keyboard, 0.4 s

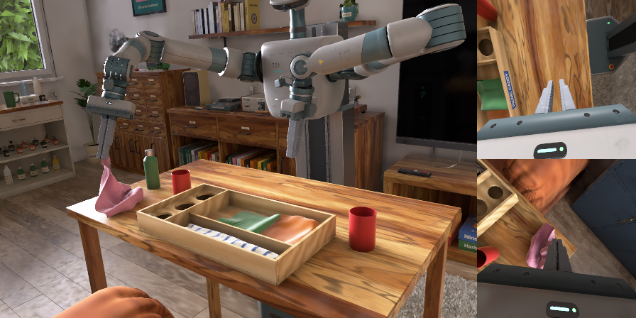R -416 292 1122, -22 92 -32, -97 -20 9, 2. L 145 329 1162, -14 98 10, 64 1 77, 16. Base. Camera 460, -2 28 96, 100 6 0

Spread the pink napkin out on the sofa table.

R> d18 r57 w5 k2 q1
